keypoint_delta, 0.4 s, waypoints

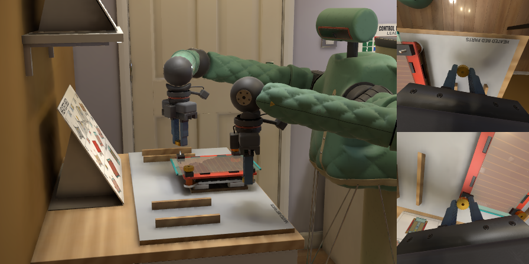R -60 386 1514, 1 100 1, 66 0 -76, 27. L 119 414 1243, 0 100 -1, -1 -1 -100, 26. Base. Camera 501, 0 23 97, 100 1 0

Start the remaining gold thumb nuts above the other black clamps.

R501507495516500479483500517 L512472587513501529488501471 B500500500
